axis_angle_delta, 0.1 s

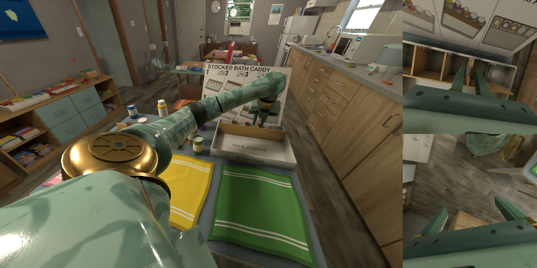R 400 -286 238, 0 0 -100, 0 100 0, 110. L 629 439 74, 22 23 -95, 74 -67 2, 23. Base. Head 62 38. Camera 142 76 433, 37 70 -61, 88 -47 0

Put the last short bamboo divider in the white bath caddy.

right position: 0.0 0.0 0.0
left position: -1.0 -0.2 3.3; rotation: 0.06 0.10 0.99 4.5
base: 0.0 0.0 0.0
